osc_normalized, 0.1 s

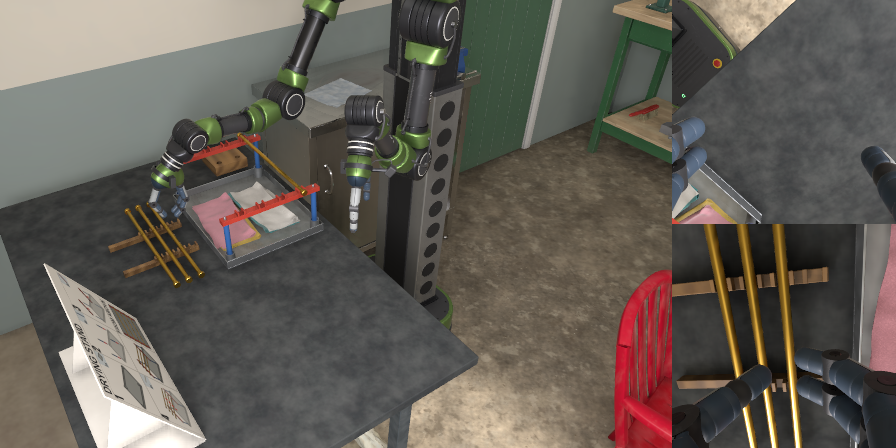R 714 -106 912, 12 0 -99, -99 1 -12, 17, tips 0 -18 145, 12 16 147, -12 16 147. L 404 375 1077, 0 0 -100, 71 71 0, 113, tips 0 66 146, 12 -64 146, -12 -64 147. Base. Camera 1105 1302 1918, -45 -66 -61, -82 57 0

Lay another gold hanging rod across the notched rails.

[0.003, 0.001, -0.061, 0.000, 0.000, 0.000, 0.73, 0.000, 0.000, 0.000, 0.000, 0.000, 0.000, 0.000, 0.000, 0.000, 0.000, 0.000, 0.000, 0.000, 0.000, 0.000, -0.79, 0.000, 0.000, 0.000, 0.000, 0.000, 0.000, 0.000, 0.000, 0.000, 0.000, 0.000, 0.000]
